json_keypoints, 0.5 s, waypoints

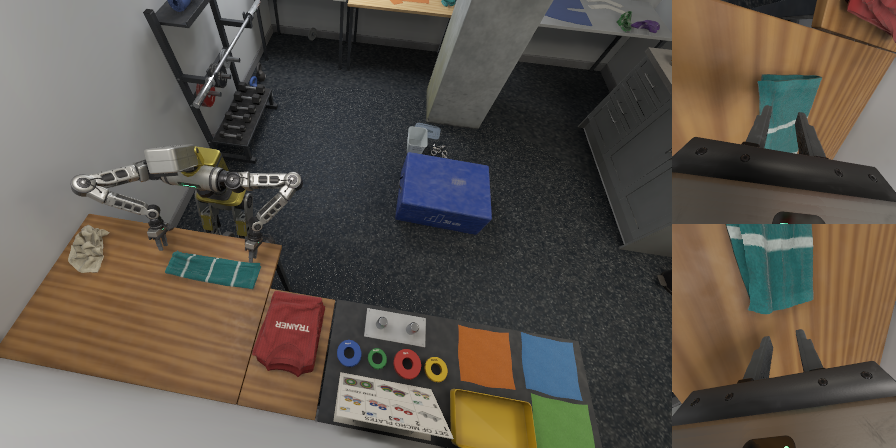R 366 -147 907, 52 6 -85, 85 8 53, 34. L 346 348 905, 58 -8 -81, 81 -8 58, 34. Base. Camera 859 855 2361, -48 -6 -87, -17 98 2
{"right": {"points": [303.6, -155.2, 1009.0, 343.7, -149.7, 892.9, 389.1, -145.2, 921.2]}, "left": {"points": [276.2, 356.8, 1002.2, 367.3, 345.5, 920.3, 323.8, 349.7, 889.0]}, "base": [0.0, 0.0, 0.000]}

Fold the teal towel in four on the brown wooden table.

{"right": {"points": [347.0, -196.8, 1047.4, 376.7, -172.4, 929.0, 428.9, -203.6, 954.0]}, "left": {"points": [347.0, 303.4, 1037.4, 427.8, 282.8, 945.1, 373.6, 305.5, 915.9]}, "base": [-0.1, 0.0, 0.000]}
